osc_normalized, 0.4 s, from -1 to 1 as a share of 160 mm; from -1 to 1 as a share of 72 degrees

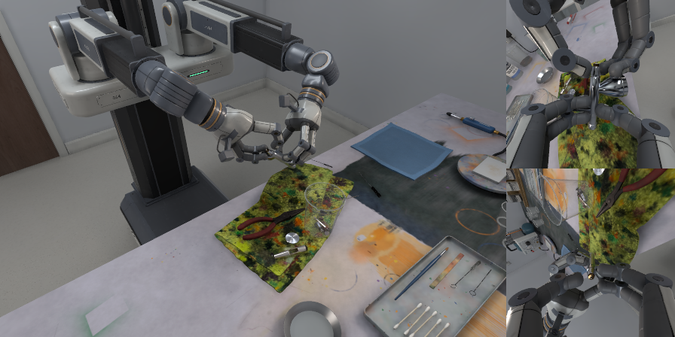R 699 11 134, 27 69 -67, -62 -41 -68, 17, tips 0 -18 130, 12 17 131, -12 16 130. L 718 34 101, 32 -73 -60, -91 -6 -42, 5, tips 0 15 130, 12 -7 131, -12 -7 131. Camera 1149 -351 543, -65 44 -62, 59 81 -3

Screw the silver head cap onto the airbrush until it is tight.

[-0.003, -0.018, -0.022, -0.166, -0.444, 0.423, 0.74, 0.000, 0.000, 0.000, 0.000, 0.000, 0.000, 0.000, 0.000, 0.000, 0.000, 0.000, 0.000, 0.000, 0.000, 0.000, 1.00, 0.000, 0.000, 0.000, 0.000, 0.000, 0.000, 0.000, 0.000, 0.000]
